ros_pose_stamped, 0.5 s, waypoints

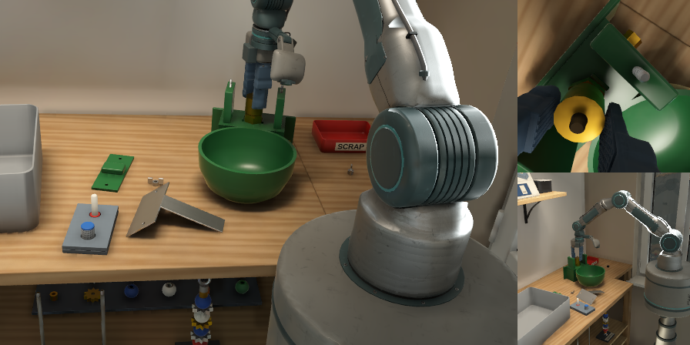R 617 282 155, -2 1 -100, -86 -51 1, 39. Base. Camera -701 149 741, 86 8 -50, 14 -99 9
pose: {position: {x: 0.6174, y: 0.2821, z: 0.1546}, orientation: {x: -0.869, y: 0.494, z: 0.011, w: 0.001}}
gripper: {position: 0.0395}
base: {forward: 0.0000, left: 0.0000, turn_left: 0.000}

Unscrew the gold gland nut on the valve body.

pose: {position: {x: 0.6353, y: 0.2729, z: 0.1548}, orientation: {x: -1.000, y: -0.007, z: 0.000, w: 0.002}}
gripper: {position: 0.0308}
base: {forward: 0.0000, left: 0.0001, turn_left: 0.000}
